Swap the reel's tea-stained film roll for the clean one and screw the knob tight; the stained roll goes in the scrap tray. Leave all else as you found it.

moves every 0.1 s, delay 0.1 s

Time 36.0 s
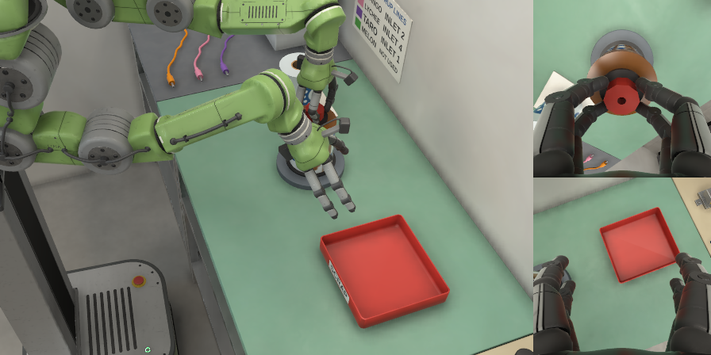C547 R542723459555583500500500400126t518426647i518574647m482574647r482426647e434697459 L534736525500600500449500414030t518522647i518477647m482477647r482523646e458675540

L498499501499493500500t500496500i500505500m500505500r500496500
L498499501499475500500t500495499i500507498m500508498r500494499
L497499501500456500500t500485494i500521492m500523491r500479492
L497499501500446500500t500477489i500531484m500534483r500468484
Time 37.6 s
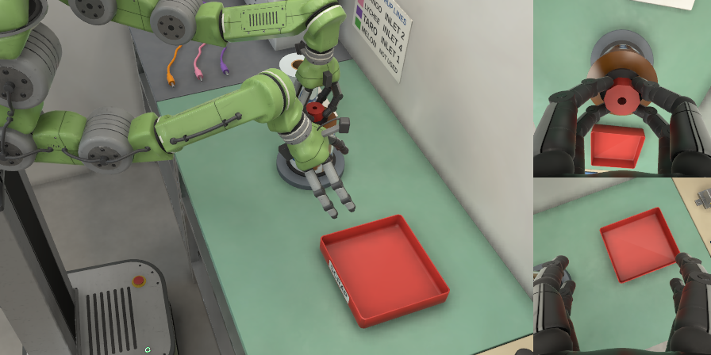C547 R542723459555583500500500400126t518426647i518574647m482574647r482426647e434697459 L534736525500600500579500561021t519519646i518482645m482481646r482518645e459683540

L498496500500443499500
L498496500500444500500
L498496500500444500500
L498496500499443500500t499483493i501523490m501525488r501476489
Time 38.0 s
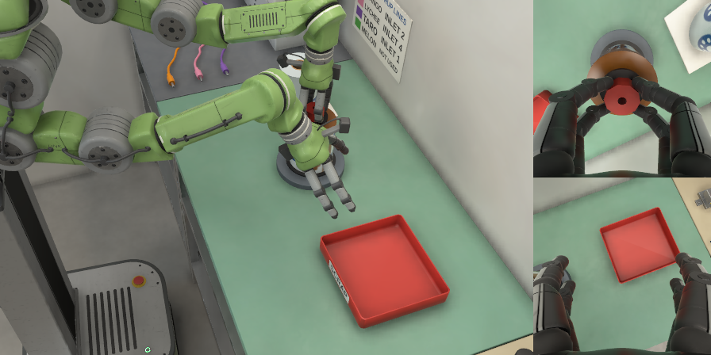C547 R542723459555583500500500400126t518426647i518574647m482574647r482426647e434697459 L534736525500600500511500599021t519519646i518482645m482481646r482518645e459684540

L498496500500443499500
L498496500500444500500
L498496500500444500500
L498496500499443500500
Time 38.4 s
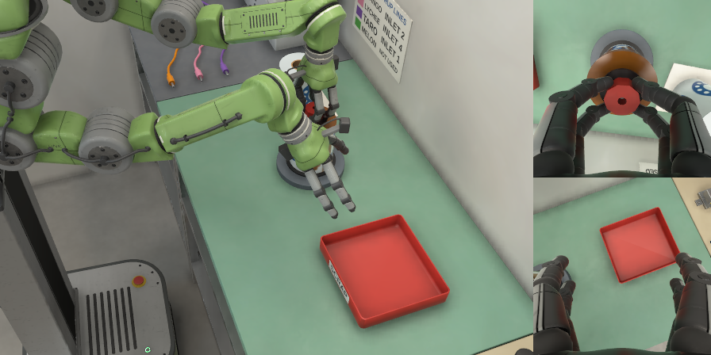C547 R542723459555583500500500400126t518426647i518574647m482574647r482426647e434697459 L534736525500600500436500577021t519519646i518482645m482481646r482518645e459685540

L498495500500443499500
L498495500500443499500
L498495500500447500500
L498495501499466500500
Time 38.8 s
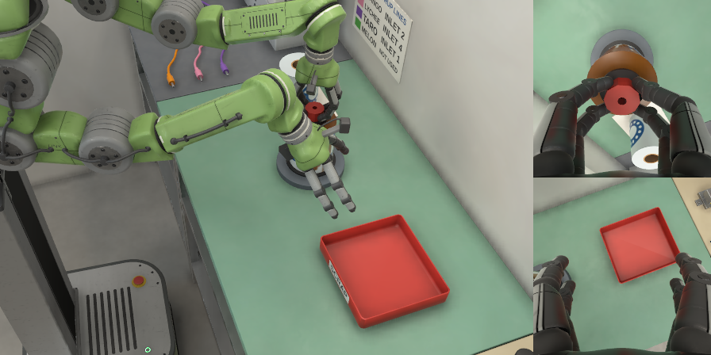C547 R542723459555584500500500400126t518426647i518574647m482574647r482426647e434697459 L534736525500600500400500508021t519519646i518482645m482481646r482518645e459685540

L498495501500486499500
hold
hold
L498497500500501500500t500487495i501517494m501520492r501482493
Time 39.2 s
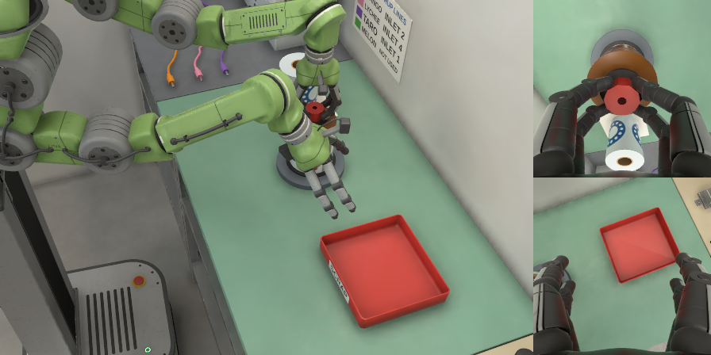C547 R542723459555584500500500400126t518426647i518574647m482574647r482426647e434697459 L534736525500600500400500495021t519519646i518482645m482481646r482518645e459686540

L498498500500502500500t500496498i500506498m500507498r500493498
L498499500t500501500i500499500m500499500r500501500
L498499500499502500500t500501500i500499500m500499500
L497499501500503500500t500501500i500498500m500498500r500501500
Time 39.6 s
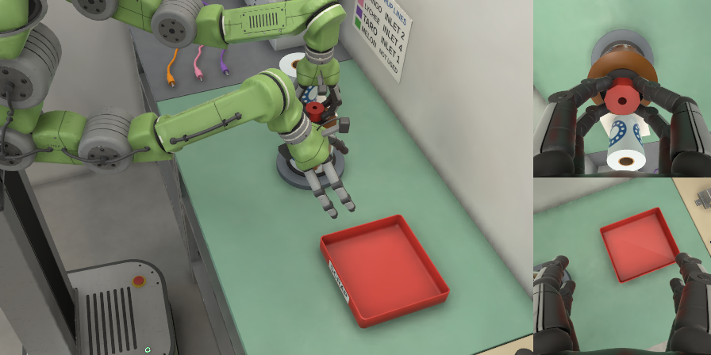C547 R542723459555583500500500400126t518426647i518574647m482574647r482426647e434697459 L534736525500600500400500497025t519521646i518480646m482479646r482521646e459685540

L497500501500508500500t500502500i500498500m500498500r500501500
L497500501500525500500t500506500i500494500m500494500r500505500
L497500501500544500500t500508500i500492500m500491500r500508500
L497500501500554500500m500493500r500509500
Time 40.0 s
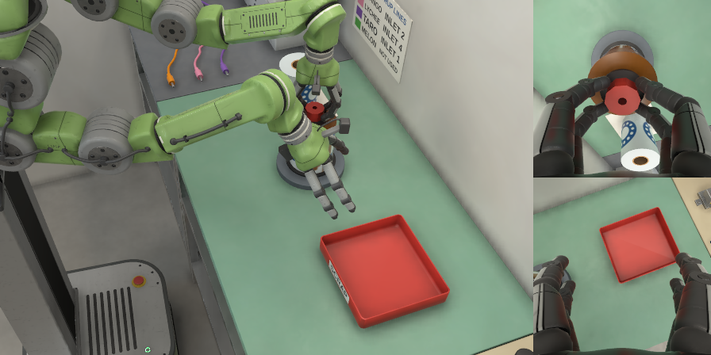C547 R542723459555583500500500400126t518426647i518574647m482574647r482426647e434697459 L534736525500600500405500531036t519526646i518475646m482474646r482526646e459685540

L498499501500556500500r500505500
L498499501500556500500
L498499501500557500500r500499500
L497500501500557500500
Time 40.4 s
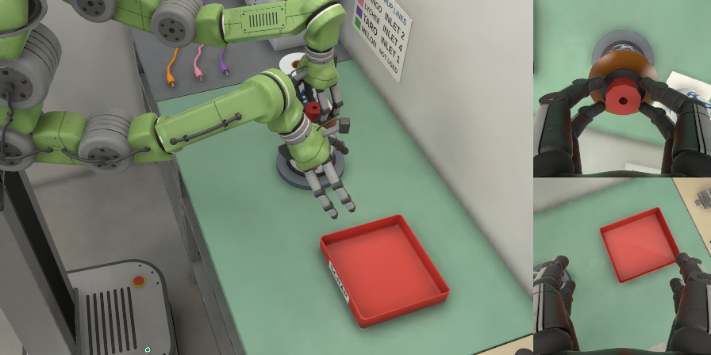C547 R542723459555583500500500400126t518426647i518574647m482574647r482426647e434697459 L534736525500600500457500590043t519529646i518471646m482470646r482531646e459684540

L498499501500556500500
L498499501500556500500
L497499501500557499500
L497499501500557499500
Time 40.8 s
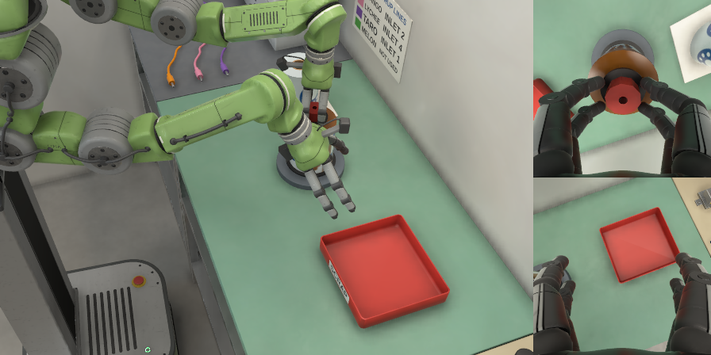C547 R542723459555583500500500400126t518426647i518574647m482574647r482426647e434697459 L534736525500600500535500594043t519529646i518471646m482470646r482530646e459684540

L498499501500557500500
L498498501500557500500
L498499501500556500500
Re502499500 L497500501500556499500e500501500
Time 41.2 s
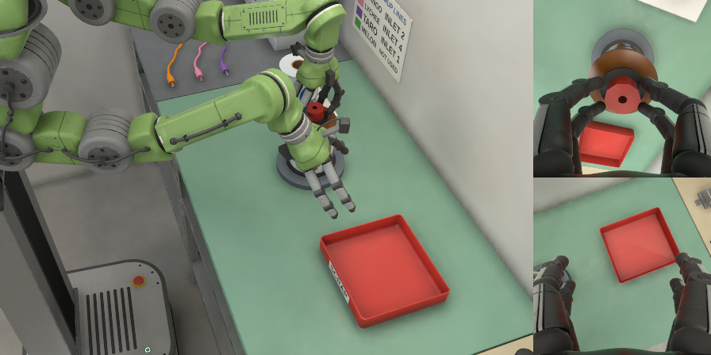C547 R542723459555583500500500400126t518426647i518574647m482574647r482426647e434697459 L534736525500600500592501539043t519529646i518471646m482470646r482530646e458682540

L498498501500556499500
L498499501500557499500
L498499501500557500500
L497499501500557500500
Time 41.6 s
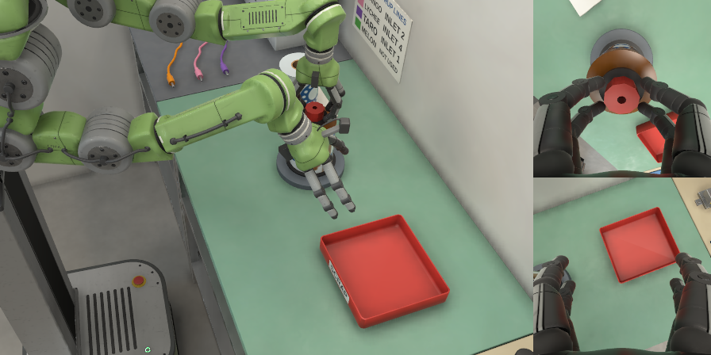C547 R542723459555583500500500400126t518426647i518574647m482574647r482426647e434697459 L534736525500600500592500460043t519529646i518471646m482470646r482530646e458681540

L498498501500556499500
Re502499500 L498499501500556499500e501497500
L498499501500557500500
L498499501500557500500
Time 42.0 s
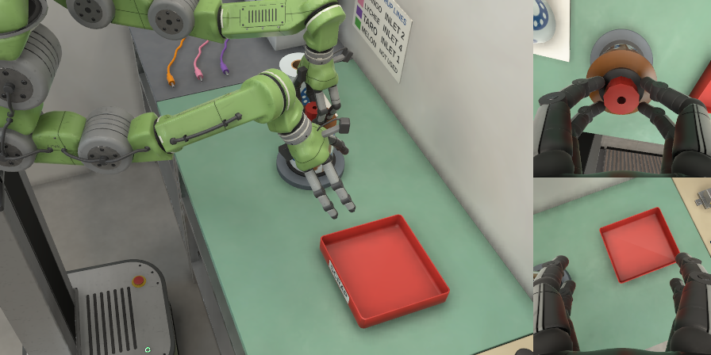C547 R542723459555584500500500400126t518426647i518574647m482574647r482426647e434697459 L534736525500600500535500406043t519529646i518471646m482470646r482530646e458679540

L498499501500556500500
L498499501500556500500
L498498501500553499500
L498499501500534499500
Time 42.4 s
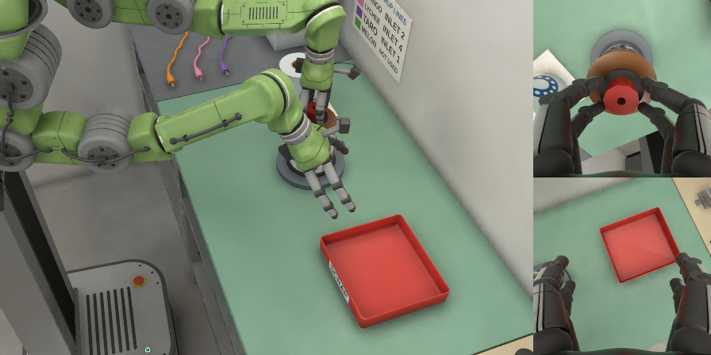C547 R542723459555583500500500400126t518426647i518574647m482574647r482426647e434697459 L534736525500600500457500409043t519529646i518471646m482470646r482530646e458676540

L497500501500513500500
hold
L498499501500500500500
hold
Lt500498500i500502500m500502500r500498500
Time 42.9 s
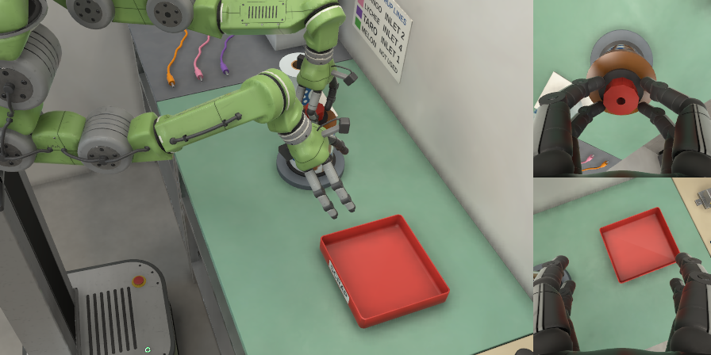C547 R542723459555583500500500400126t518426647i518574647m482574647r482426647e434697459 L534736525500600500447500415043t519529646i518471646m482470646r482530646e458675540

L498499501500499500500t500493500i500507500m500508500r500492500
Lt500489500i500511500m500512500r500489500
L498499501500499500500t500489500i500511500m500511500r500489500
L498499501500498500500t500495499i500508498m500508498r500492498
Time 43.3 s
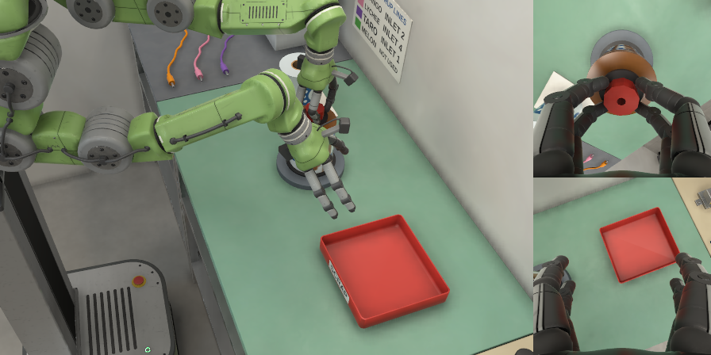C547 R542723459555583500500500400126t518426647i518574647m482574647r482426647e434697459 L534736525500600500448500415026t519520646i518478646m482478647r482522647e458675540

L497499501499497500500t500490495i500518493m500520492r500481492
L497499501499493500500t499486493i500523489m500525488r500475488
L498498501500475500500t499486493i500524489m500525488r500475488
L498498501500456500500t499488495i500522491m500522491r500477490
